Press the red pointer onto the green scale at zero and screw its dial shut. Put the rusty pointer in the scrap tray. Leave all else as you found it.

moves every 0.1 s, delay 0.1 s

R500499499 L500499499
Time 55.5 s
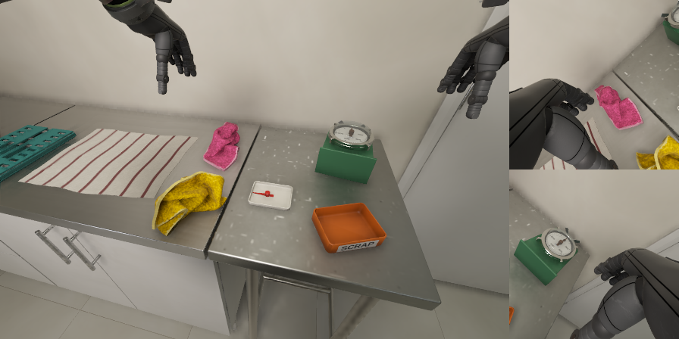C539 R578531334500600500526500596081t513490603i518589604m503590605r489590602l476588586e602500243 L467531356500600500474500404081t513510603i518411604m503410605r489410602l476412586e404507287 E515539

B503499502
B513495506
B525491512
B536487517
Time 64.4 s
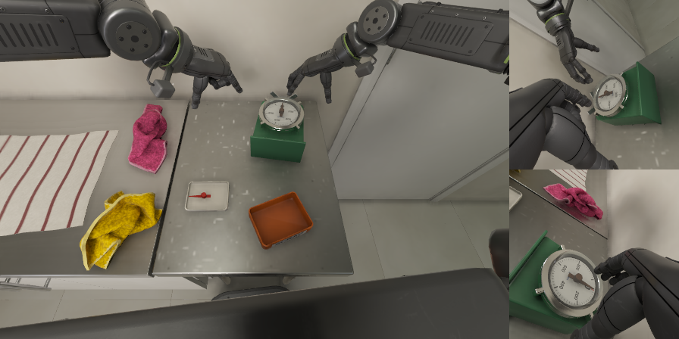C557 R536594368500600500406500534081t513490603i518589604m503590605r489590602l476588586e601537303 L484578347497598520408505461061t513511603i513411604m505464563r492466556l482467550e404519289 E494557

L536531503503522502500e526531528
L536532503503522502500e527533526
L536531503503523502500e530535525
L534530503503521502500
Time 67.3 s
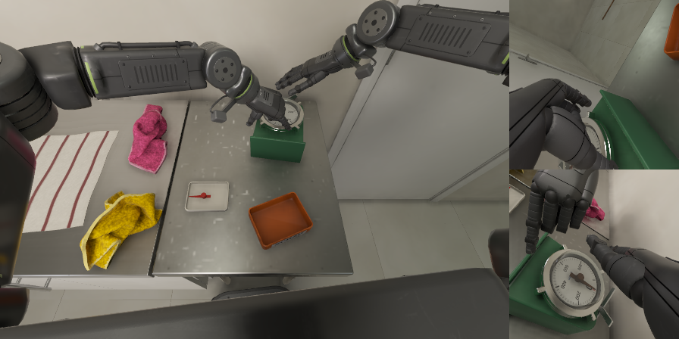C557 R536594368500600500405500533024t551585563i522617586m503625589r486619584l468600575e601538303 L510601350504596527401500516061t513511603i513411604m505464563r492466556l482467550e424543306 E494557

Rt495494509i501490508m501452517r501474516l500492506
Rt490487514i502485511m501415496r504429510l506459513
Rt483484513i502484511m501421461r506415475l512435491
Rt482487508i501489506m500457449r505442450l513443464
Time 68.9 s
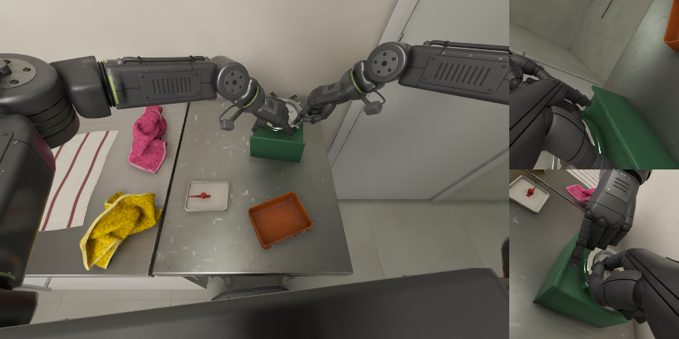C557 R540605353500600500406500533000t528565579i523589604m504534554r492531550l481531546e610542294 L514611352504596527401500516061t513511603i513411604m505464563r492466556l482467550e429548308 E494557

R499520498e496505505 L500519499
R498516500 L499517499
R499510500 L499512499
hold
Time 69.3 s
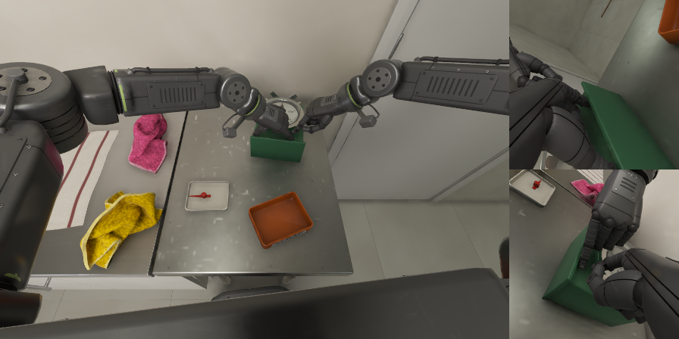C557 R540611353500600500406500533000t528565579i523589604m504534554r492531550l481531546e610543296 L514614352505596528401501516062t511512603i511410603m505464563r492466556l482467550e430551308 E494557

Li503501501
L499510501t505498501
Li504502501
Lt506497501i505502501
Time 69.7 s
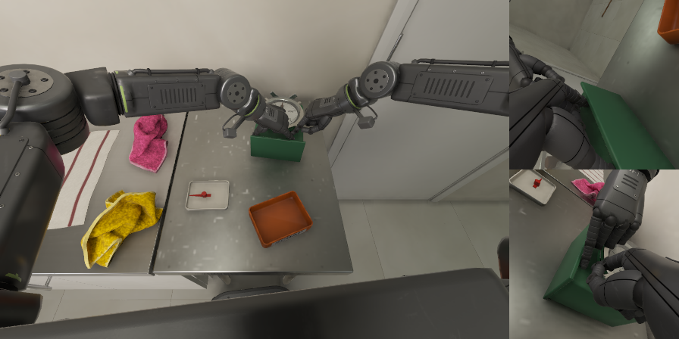C556 R540612354500600500406500533000t528565579i523589604m504534554r492531550l481531546e610543297 L514614353505596528401501516063t510512602i510410603m505464563r492466556l482467550e430551309 E494557

hold
R500500502 Lt506496502i505503502
Lt506496502i505504502
R500500502
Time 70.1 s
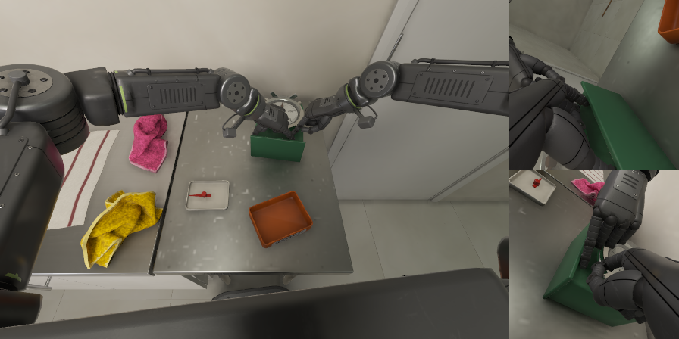C556 R540612354500600500406500533000t528565579i523589604m504534554r492531550l481531546e610543297 L514614353505596528401501516063t511512602i511409603m505464563r492466556l482467550e430551309 E494557

Lt507496502i506505502
Lt507495502
hold
Lt507495502
Li505506503
Lt508494502i506507503
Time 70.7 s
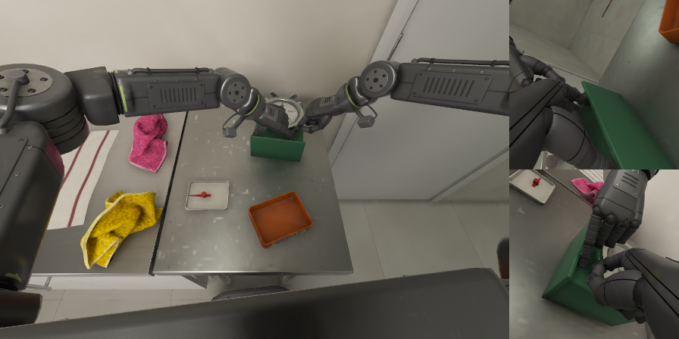C556 R540612354500600500406500533000t528565579i523589604m504534554r492531550l481531546e609543297 L514614353505596528401501515063t512512603i512409603m505464563r492466556l482467550e430551309 E494557

hold
R499500502
R498500504 Li506507502
R500500506 Lt507493502i505508502
R505500507 Li505509503
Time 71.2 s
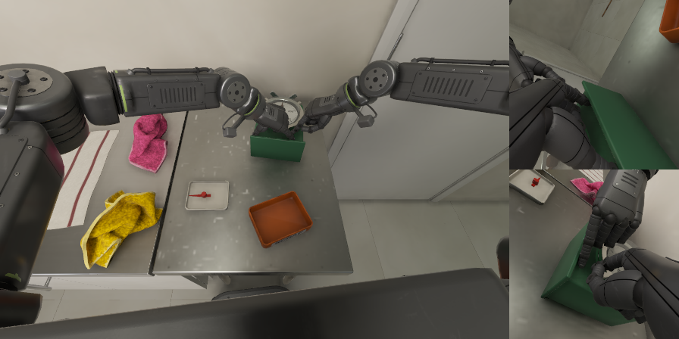C557 R540612354500600500406500533000t528565579i523589604m504534554r492531550l481531546e609543297 L514614353505596528401501515063t512512603i513409603m505464563r492466556l482467550e430551309 E494557

R510500508 Li505510504
R513500510i500503498 Lt508492503i505512504
R514500511i498502498 Li505514504
R515500514i497501499 Li505515504
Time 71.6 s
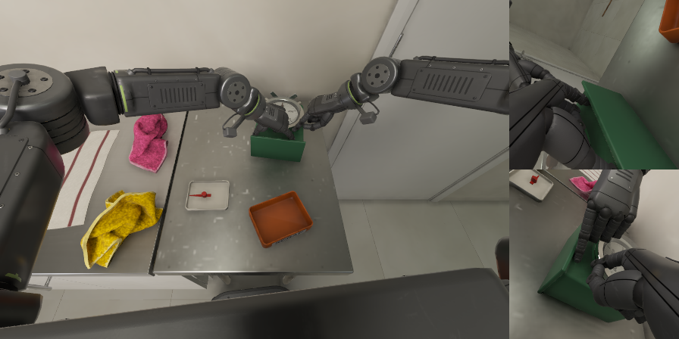C556 R542611357500600500405500532000t528565579i528593602m504534554r492531550l481531546e609544297 L514614353505596528401501515063t512512603i513409603m505464563r492466556l482467550e430551309 E494557

R515500515i495497499 Lt509492502i505515504
R513500516i492497499
R510500514i490497500
Ri489498500
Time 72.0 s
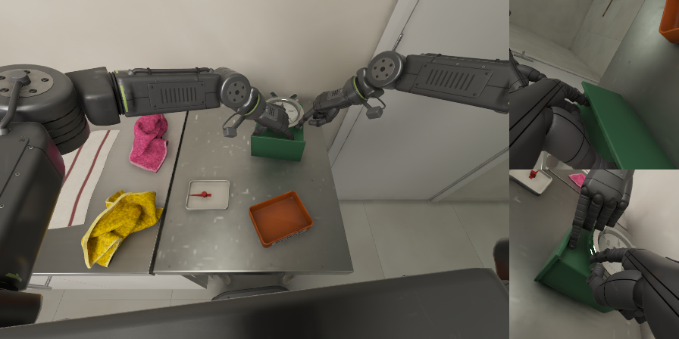C556 R546612361500600500405500531000t528565579i533595600m504534554r492531550l481531546e609546298 L514614354505596528401501515062t512512603i512410603m505464563r492466556l482467550e430551309 E494557

R503499505i490498500 Lt509491503
Ri491498500 Lt510490503i507514504
Ri492498500
Ri492498501
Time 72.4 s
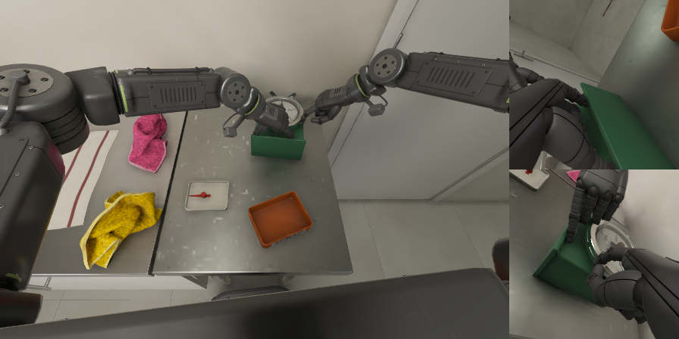C557 R548612362500600500405500532000t528565579i526592599m504534554r492531550l481531546e608546298 L514614353505596528401501515062t511511603i511410603m505464563r492466556l482467550e430551308 E494557

Ri493498501 Lt512491502i508514504
Ri495498502
Ri496499501 Lt513491502
Ri498499501 Lt514492502i509514504
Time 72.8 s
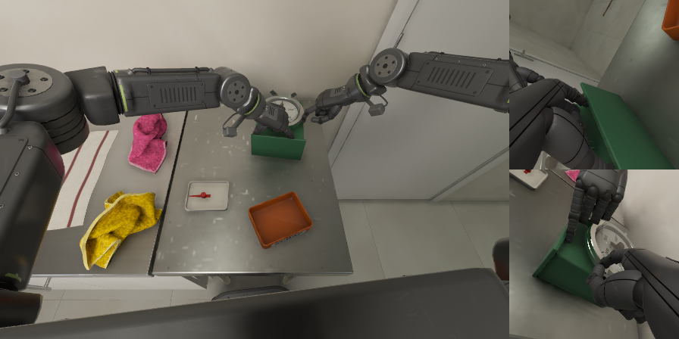C557 R548612362500600500405500532000t528565579i519590601m504534554r492531550l481531546e608546297 L514614353505596528401501515062t510511603i511410603m505464563r492466556l482467550e429551308 E494557

Ri499499501 Lt514493502
Ri500499501 Lt514494501
Ri501499501 Lt514495501
Ri501499501 Lt513495501
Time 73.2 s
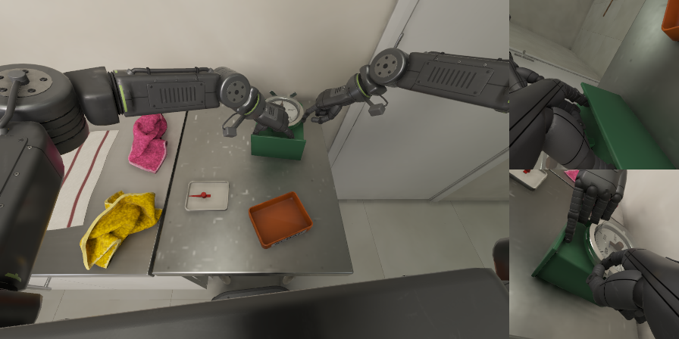C557 R548612362500600500405500533000t528565579i519590602m504534554r492531550l481531546e609546297 L514614353506596528401501515062t512511603i512411603m505464563r492466556l482467550e429551308 E494557

Ri502499501
Ri502500501 Lt512496500i508514504
Ri502501500
Ri503502499 Lt509495501i508514504
Ri503502499 Lt507495501
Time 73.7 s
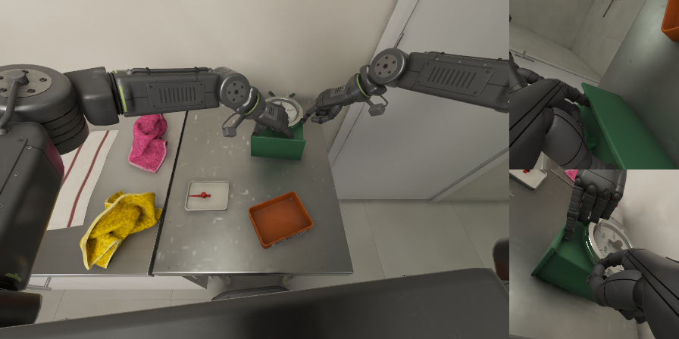C557 R548612362500600500406500533000t528565579i521590603m504534554r492531550l481531546e609546297 L514614353506596528401502515062t514512602i513411604m505464563r492466556l482467550e429551308 E494557

Lt502494501
Lt503494501
Lt500494501
Lt504494502
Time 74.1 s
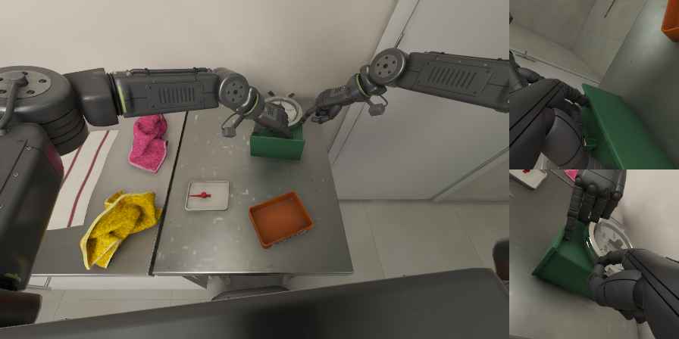C557 R548612362500600500406500533000t528565579i524592602m504534554r492531550l481531546e609546297 L514614353507596528401503515062t512513601i513412604m505464563r492466556l482467550e429552308 E494557

Lt503494502
Lt504494502
hold
R501500501 Lt503494502
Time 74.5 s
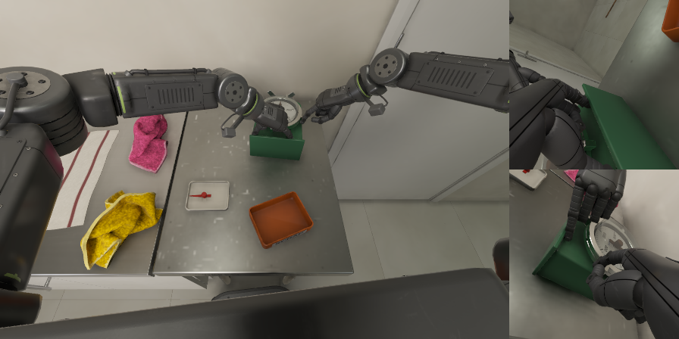C557 R548612362500600500406500533000t528565579i524592602m504534554r492531550l481531546e609546297 L514614353507596528401503515061t512512601i513414605m505464563r492466556l482467550e429552308 E494557

R504500510500499500500 Lt504495502
R507500521
R507500530e481503518 Lt501494502
R506500535 Li509510502
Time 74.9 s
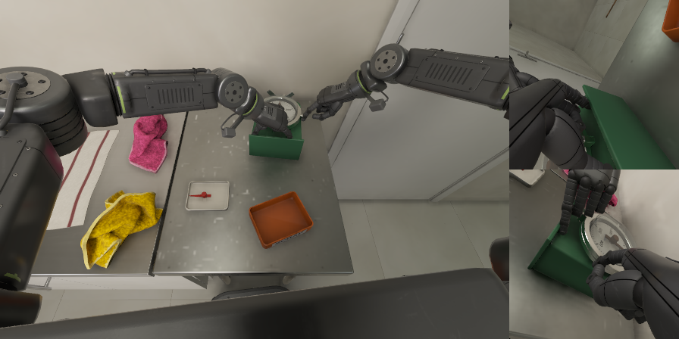C557 R549612367500600500405500532000t528565579i525592602m504534554r492531550l481531546e608547299 L514614353507596528401503515061t512512601i512415605m505464563r492466556l482467550e429552308 E494557

R499498537500500499500 Lt503494502
R493498537500500498500i498500500 Lt505495501
R485497535499500495500 Li510510503
R479495531498500493500i498500500 Lt503495502
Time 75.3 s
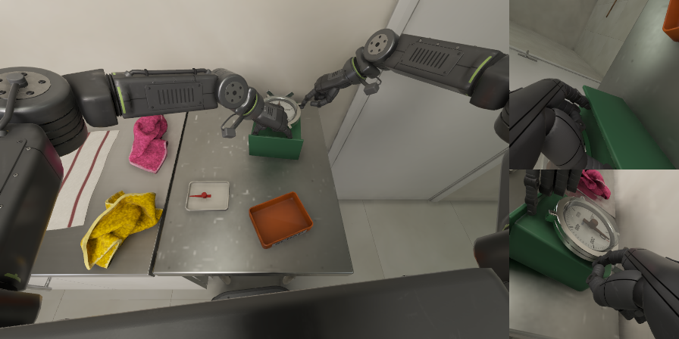C557 R549611379501600499405501531000t528565579i525592602m504534554r492531550l481531546e598549307 L514614353507596528401503514060t512512601i512415605m505464563r492466556l482467550e429552308 E494557

R472494526498500491500
R467494521498500490500 Lt504495501
R464494514498501490500 Lt501494501
R462495508498501491500e454493515 Lt504495502e505504501
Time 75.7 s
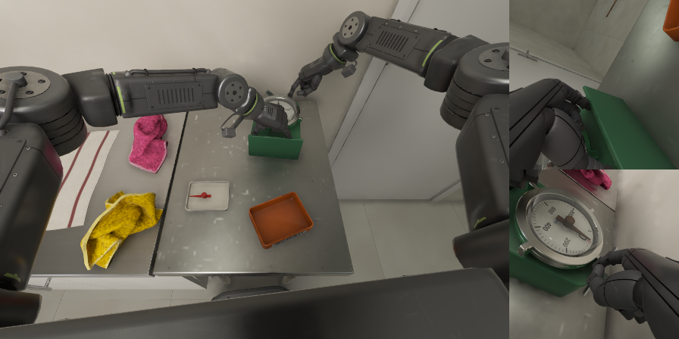C557 R540610388511599496406512531000t528565579i524591602m504534554r492531550l481531546e582549316 L514614353507596528401503514059t512512601i512416605m505464563r492466556l482467550e429552308 E494557

R462496500498501492500i499503499 Lt503495501i511508502
R464496495499500494500 Lt504496502
R471498491 Lt503495501
R480498491i501504499 Li511506501
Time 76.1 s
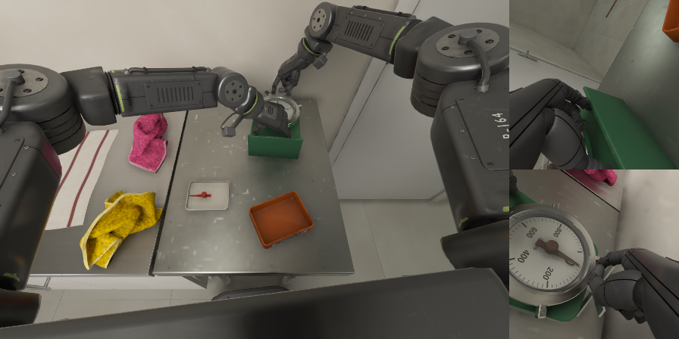C557 R527608388521598493407522531000t528565579i522591602m504534554r492531550l481531546e570545320 L514613353507596528401503514059t513512602i512417606m505464563r492466556l482467550e429551308 E494557

R490492496500500500500 Lt499495501
R499485501i502503499 Lt502495502
R505478501i503503499 Li511507502
R510477494500500501500i502500499 Lt502496501
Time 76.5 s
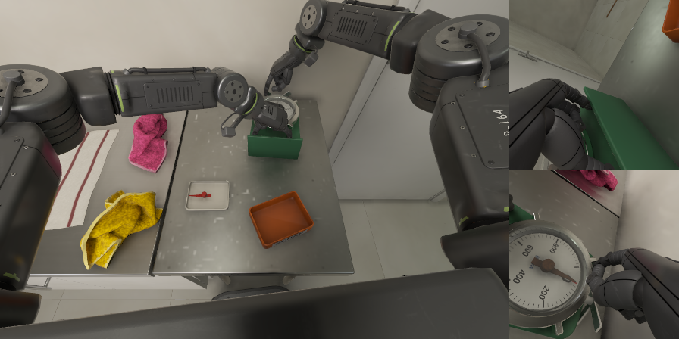C557 R523604387521598493407522531000t528565579i523594602m504534554r492531550l481531546e568543320 L514613353508596528401504514058t513511602i513417605m505464563r492466556l482467550e429551308 E494557

R520485477501500504500i500498500e542483486 Lt501495501i511507502
R529496459502500508500e565484476 Lt503495501i510508502
R535503446503500511500
R535505443503500512500 Lt502496501
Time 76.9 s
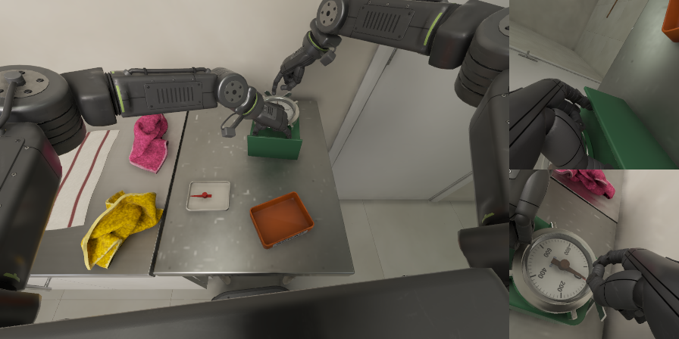C557 R531601377515599496406515531000t528565579i524593601m504534554r492531550l481531546e587537313 L514614353508596528401504514057t514511602i513419606m505464563r492466556l482467550e429552308 E494557

R524504459 Lt501496501
R512503479500500505500 Lt499496501
R503502494 Lt503497501
Lt502497501
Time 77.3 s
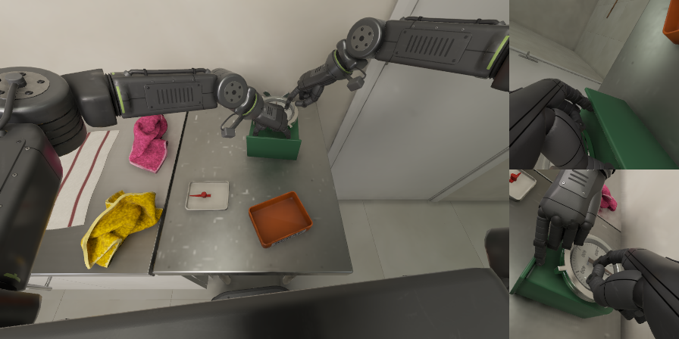C556 R536602367507600499405507532000t528565579i524593601m504534554r492531550l481531546e599538306 L514614353508596528401504515055t513509602i514420606m505464563r492466556l482467550e428552308 E494557

Li509505501
Lt501497501
Lt503498500
R502500499
R502500499 Li509504501
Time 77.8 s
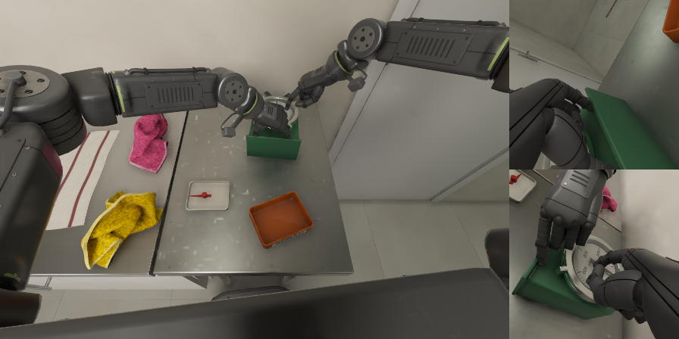C557 R537602367507600498405507532000t528565579i524593601m504534554r492531550l481531546e600538305 L514614353507596528401503514055t513509602i514420606m505464563r492466556l482467550e429551308 E494557

R502500499 Lt503497501
Li508504501
Lt501497501
Lt503498500
Lt503498500
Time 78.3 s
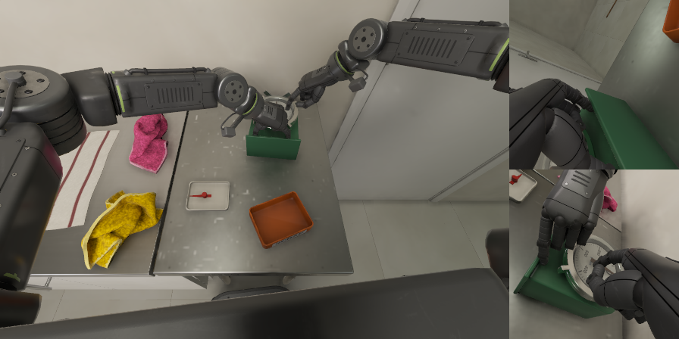C557 R537602366507600498405507532000t528565579i524593601m504534554r492531550l481531546e600538305 L514614353507596528401503514055t513509602i513421606m505464563r492466556l482467550e429551308 E494557

Lt504497501
Lt502497501
Lt503497501
Lt504497501
hold
Lt506498500
R504501495500500501500 Lt504497500
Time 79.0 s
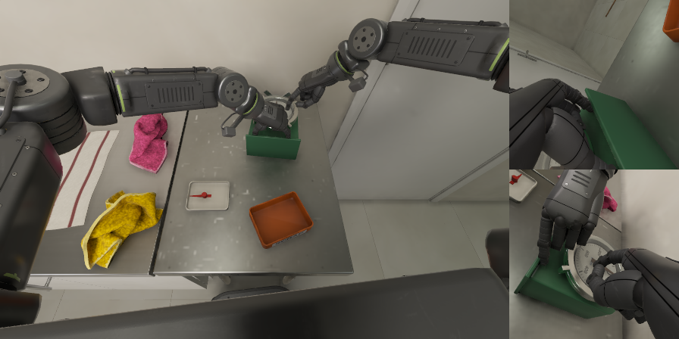C557 R537602366507600498405507532000t528565579i524593601m504534554r492531550l481531546e600538305 L514613354507596528401503514055t513509603i513421606m505464563r492466556l482467550e429551308 E494557

R514503478501500504500 Lt505497500
R522506464503500507500e536507468 Lt504497501
R520512467502500507500e530508472 Lt504497501
R512519481 Lt505497501
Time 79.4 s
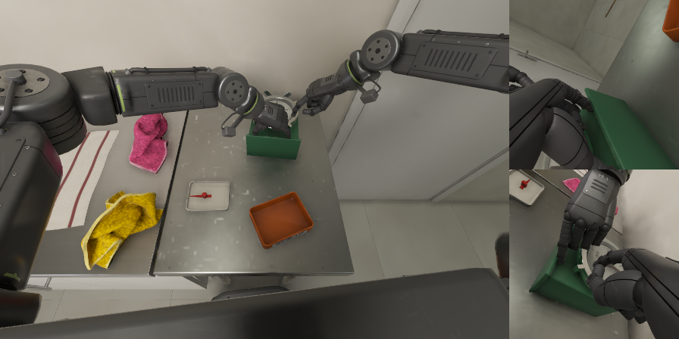C557 R541603359502600500405502532000t528565579i524593601m504534554r492531550l481531546e607539299 L514614353507596528401503515055t513509603i513421606m505464563r492466556l482467550e429551308 E494557

R504525494 Lt504496501
R501525502
R502517506 Lt504497500
R506508510
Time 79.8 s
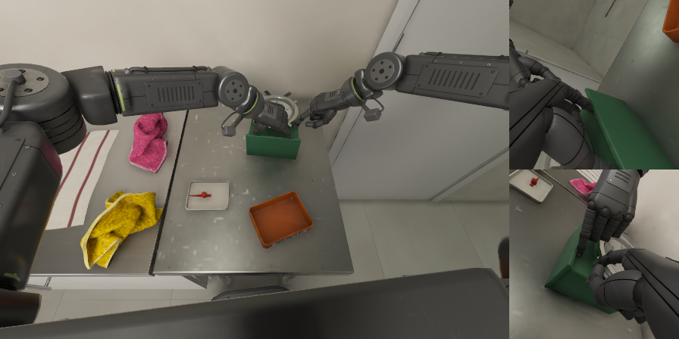C557 R543611356500600500405500532000t528565579i524593601m504534554r492531550l481531546e610542296 L514613354507596528401503514054t513509603i513421606m505464563r492466556l482467550e429551308 E494557

R512502515
R517500521 Lt505497501
R519500526
R517500532
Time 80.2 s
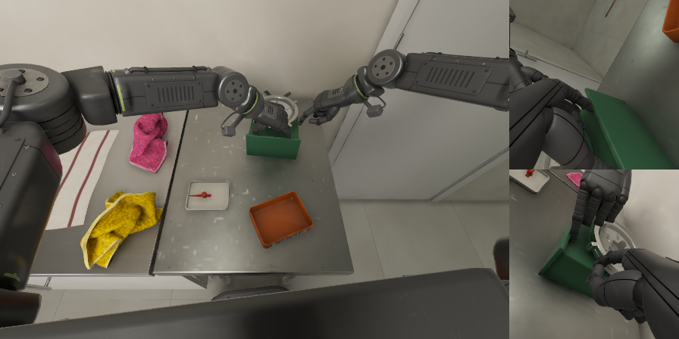C557 R547612362499600500405499532000t528565579i524593601m504534554r492531550l481531546e609545298 L514613354507596528401503515055t513509603i513421606m505464563r492466556l482467550e429551308 E494557

R511500535e480505519 Lt503497501
R505500537
R497498537500500498500 Lt503498500
R490498536500500496500
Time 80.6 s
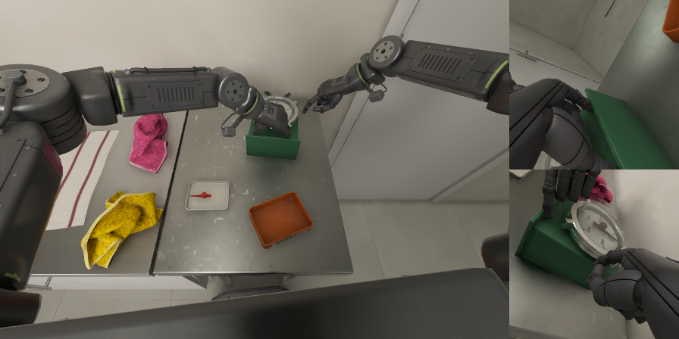C557 R551612374499600499405500531000t528565579i524593601m504534554r492531550l481531546e603547303 L514614354507596528401503515054t513509603i513421606m505464563r492466556l482467550e429551308 E494557

R482496533499500494500
R476495529498500492500 Lt505497500
R470495524498500491500i500499500 Lt504497501
R466495518498500490500
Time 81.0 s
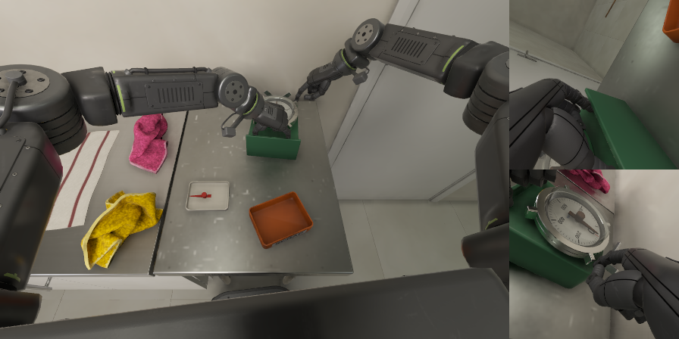C557 R545611385506600497405507531000t528565579i524592602m504534554r492531550l481531546e589549312 L514614353507596528401503515055t513509602i513421606m505464563r492466556l482467550e429551308 E494557

R463495511498500490500e452493517
R462495505498500491500i500501500 Li508504501
R463496499498500493500
R467497493499500495500i500499501 Lt503498500
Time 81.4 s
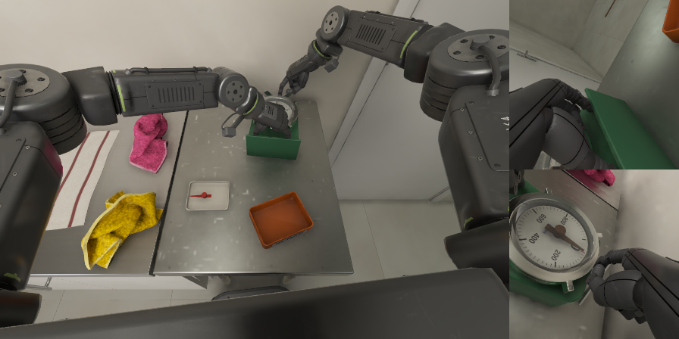C557 R532609389517598494407518531000t528565579i524592602m504534554r492531550l481531546e574547319 L514614353507596528401503515054t513509603i513421606m505464563r492466556l482467550e430551308 E494557

R474499490i501500500
R481499489500500499500
R489500491
Lt505498500
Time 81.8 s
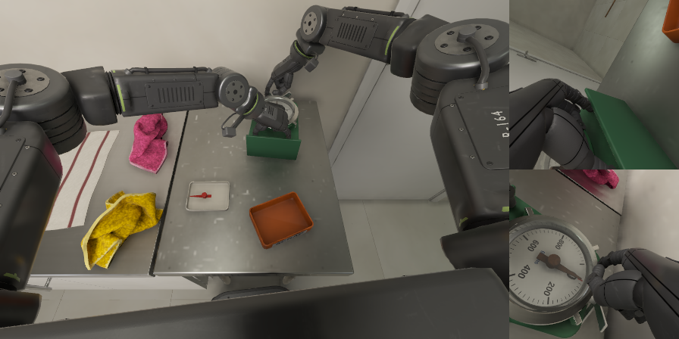C557 R523608386521598493408522531000t528565579i521594601m504534554r492531550l481531546e569544320 L514614353507596528401503515054t513509603i513421606m505464563r492466556l482467550e430551308 E494557

hold
Ri504497501
hold
Ri504497502
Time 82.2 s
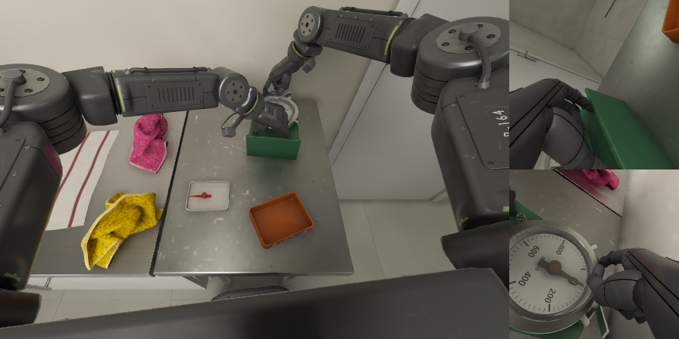C557 R522608386521598493408522532000t528565579i522594601m504534554r492531550l481531546e569544320 L514614353507596528401503515055t513509602i513421606m505464563r492466556l482467550e430551308 E494557

Ri505496502 Lt504498501
hold
Ri505495502
Ri505494502 Lt503497500
Ri506494502
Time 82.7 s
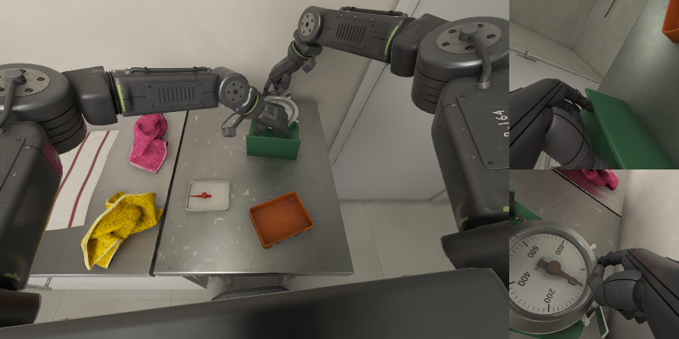C557 R522608386521598493408522532000t528565579i523595601m504534554r492531550l481531546e569544320 L514614353507596528401503515054t513509603i513421606m505464563r492466556l482467550e430551308 E494557

Lt505498500
R503500498i505494502 L501513497t504497501
R505491501i505493502 L501506498t504498501
R506481504 L501497500499500503500t505498501
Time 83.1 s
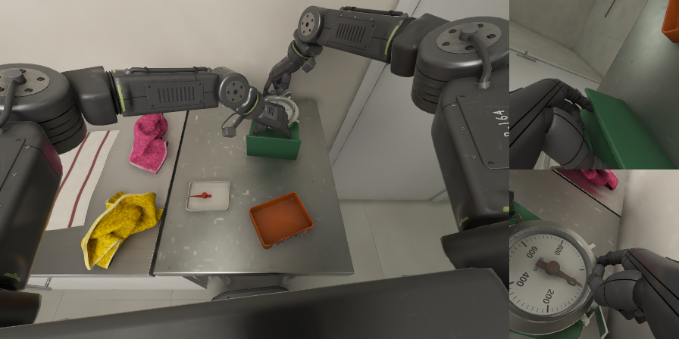C557 R522608386521598493408522532000t528565579i525595601m504534554r492531550l481531546e569544320 L514613353507596528401502515054t513509603i513420606m505464563r492466556l482467550e430551308 E494557

R505474496501500503500e510485496 L499487502t503498500
R502472483503503507500i502496501 L494479502499498502500i506505502
R497480469505505512500i497502499 L479475501498496501500t498501501i503503501
R493490461505507515500i495504499 L463478500496493501500t498503501i495491499e473486491
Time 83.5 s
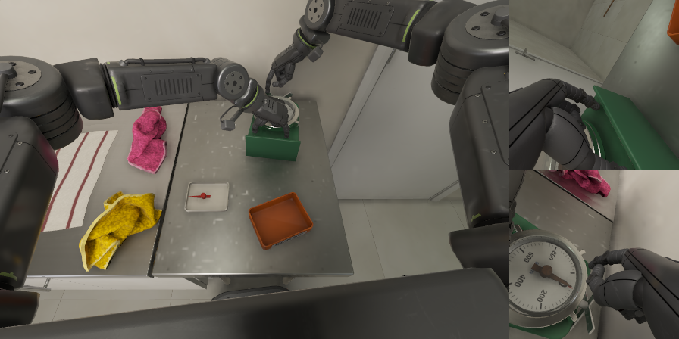C557 R523600384516599495407517534000t528565579i529588603m504534554r492531550l481531546e572538317 L513609353504596526401501514051t517507603i522424607m505464563r492466556l482467550e429548307 E494557

R492498464505506514500 L450483500495491500500t497502500i492488497e464490487
R493502472503505512500 L444486500494490500500t497502500i492488497e460491483
R495502483 L442487500493490499500e460494481
R497501491 L441487500493490500500e463494480
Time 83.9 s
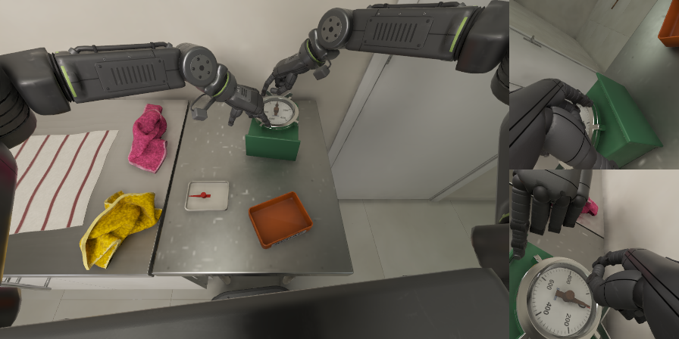C557 R520599373500600500409500541000t528565579i524592602m504534554r492531550l481531546e589535311 L493602354502598520400502501060t513510603i513412604m505464563r492466556l482467550e414543302 E494557

L441487499493490500500e465496479
L442487499493490500500e467498478
L442487499493490500500e470498478
L442487499494490500500e473499479
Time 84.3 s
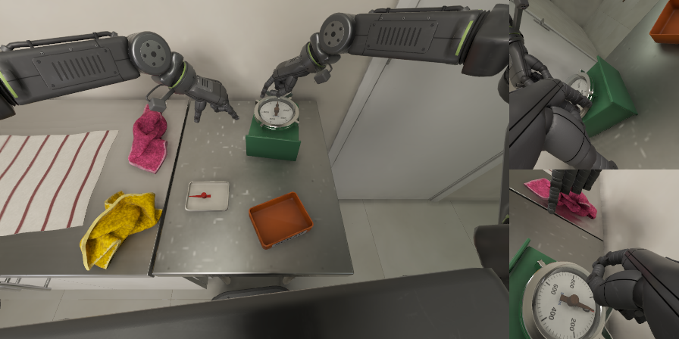C557 R520599372499600500409499541000t528565579i524592602m504534554r492531550l481531546e590535310 L476598354501599513400502490060t513511603i513413604m505464563r492466556l482467550e404542296 E494557

L442488499494490500500e475497478
L443487500494491500500
L447488500494491499500
L452489500494492500500
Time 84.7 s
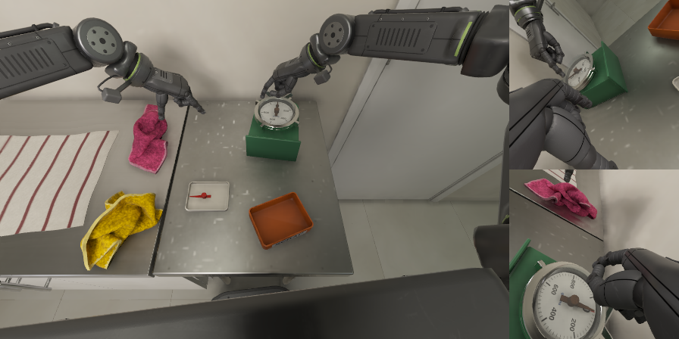C557 R520599372499600500409499541000t528565579i524592602m504534554r492531550l481531546e590535310 L456594354500600506402501479060t513511603i513413604m505464563r492466556l482467550e394541287 E494557

L463492499495493500500
L474494499
L486496499498498500500
L494498499
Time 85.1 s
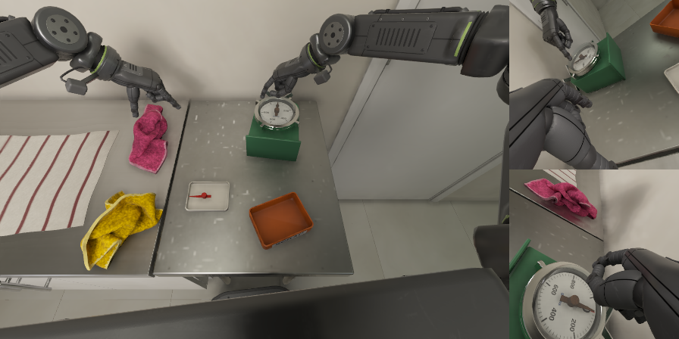C557 R520599372499600500409499541000t528565579i524592602m504534554r492531550l481531546e590535310 L443592354500600500404501472060t513511603i513413604m505464563r492466556l482467550e390542282 E494557

hold
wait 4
R499499498 L502500499
hold
R500499499501500500500
